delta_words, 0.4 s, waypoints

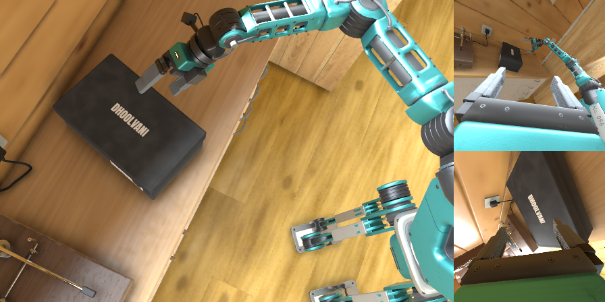R -58 884 421, -65 71 -29, 64 71 30, 94. L 289 726 -99, -51 18 84, 77 -34 54, 94. Camera 1120, 10 95 30, 99 -10 0

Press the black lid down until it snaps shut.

done
